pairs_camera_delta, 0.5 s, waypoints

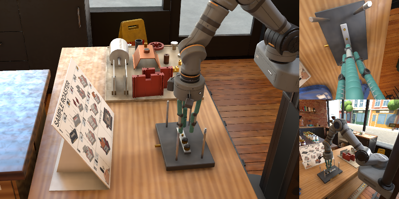R 127 98 1280, -2 84 54, 79 -32 53, 29. Base. Camera 877, 2 -84 -54

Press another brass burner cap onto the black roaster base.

position x=+4 y=-114 z=+29 rotation rx=+0.1 ry=+0.7 rz=-0.1 grip=+3
